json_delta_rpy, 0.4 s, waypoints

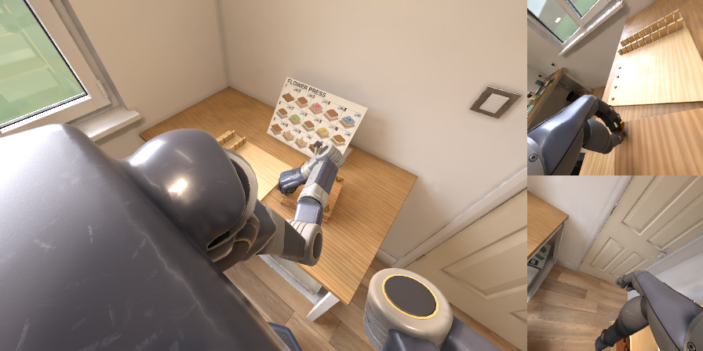R 421 -257 1134, 0 0 -100, 100 0 0, 96, tips 15 -12 123, 21 106 124, 4 106 125, -13 107 122, -28 104 102. L 425 444 891, 0 0 -100, 79 -62 0, 5, tips 14 -35 124, 24 -57 126, 6 -53 125, -10 -43 56, -22 -41 51. Base. Head 58 50. Camera 75 66 1587, 34 54 -77, 85 -53 0

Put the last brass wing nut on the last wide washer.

{"right": {"position": {"x": 0.0, "y": 0.2, "z": 0.0}, "rotation": {"roll": 0.0, "pitch": -0.1, "yaw": 0.0}, "thumb": {"thumb_x": 0.0, "thumb_y": 0.1, "thumb_z": 0.0}}, "left": {"position": {"x": -0.2, "y": 0.0, "z": -2.0}, "rotation": {"roll": 0.0, "pitch": -0.1, "yaw": 0.0}, "grip": 0.00, "thumb": {"thumb_x": 2.5, "thumb_y": -9.5, "thumb_z": -2.8}, "index": {"index_x": -2.0, "index_y": 8.7, "index_z": -3.0}, "middle": {"middle_x": 0.0, "middle_y": 2.1, "middle_z": -0.9}, "ring": {"ring_x": -0.2, "ring_y": 0.2, "ring_z": -0.2}, "little": {"little_x": 0.7, "little_y": 0.8, "little_z": 0.7}}}
